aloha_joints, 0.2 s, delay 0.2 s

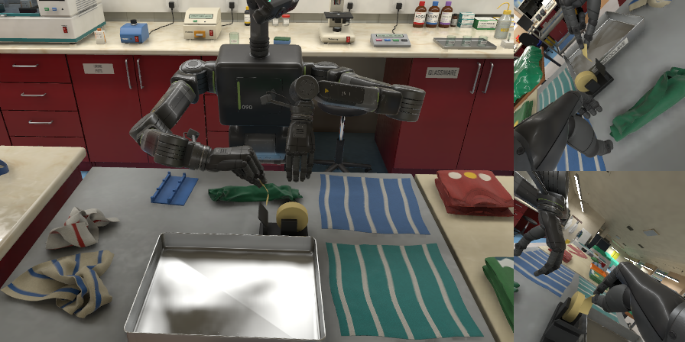R joints 86 17 -52 56 124 -68 -63, 623 26 968, 0 62 -78, 1 78 62, 0, tips 15 41 125, 17 53 126, 6 45 63, -10 43 56, -22 42 51. L joints 104 42 -78 124 71 -93 75, 451 111 904, -14 1 -99, -99 9 14, 58, tips 15 -10 125, 21 -83 126, 4 -84 125, -13 -84 122, -28 -86 110. Torso joints 170. Base. Camera 1513 63 1520, -86 -4 -51, -5 100 0
[1.808, 0.727, -1.367, 2.159, 1.247, -1.621, 1.305, 0.61, 0.015, -0.010, 0.125, 0.021, -0.083, 0.126, 0.004, -0.084, 0.125, -0.013, -0.084, 0.122, -0.028, -0.086, 0.110, 1.500, 0.296, -0.901, 0.981, 2.156, -1.192, -1.092, 0.00, 0.015, 0.041, 0.125, 0.017, 0.053, 0.126, 0.006, 0.045, 0.063, -0.010, 0.043, 0.056, -0.022, 0.042, 0.051, 0.170, 0.000, 0.000, 0.000]

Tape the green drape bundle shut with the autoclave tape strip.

[1.809, 0.727, -1.366, 2.159, 1.248, -1.622, 1.306, 0.61, 0.015, -0.011, 0.125, 0.021, -0.083, 0.126, 0.004, -0.084, 0.125, -0.013, -0.084, 0.122, -0.028, -0.086, 0.110, 1.524, 0.302, -0.928, 0.977, 2.184, -1.185, -1.091, 0.00, 0.017, 0.057, 0.119, 0.019, 0.038, 0.120, 0.006, 0.045, 0.063, -0.010, 0.043, 0.056, -0.021, 0.041, 0.051, 0.170, 0.000, 0.000, 0.000]
